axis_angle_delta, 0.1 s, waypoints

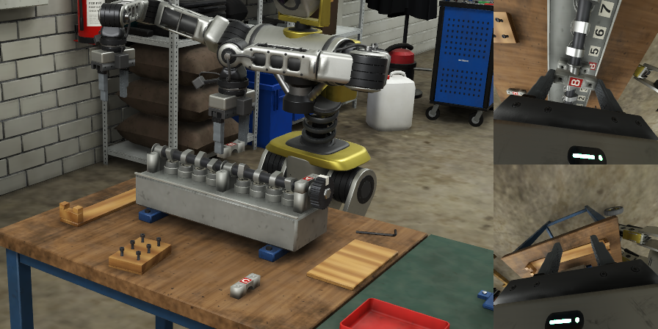R 391 -349 226, 0 0 -100, -100 0 0, 54. L 434 114 203, -1 0 -100, -100 -7 1, 76. Base. Camera 1742 1293 738, -72 -62 -31, -66 75 4

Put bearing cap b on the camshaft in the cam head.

right position: 0.0 0.0 0.0; rotation: 0.44 -0.53 0.72 0.6
left position: 0.3 0.2 -0.7; rotation: 0.09 -0.22 0.97 2.9; gripper: 6.9
base: 0.0 0.0 0.1
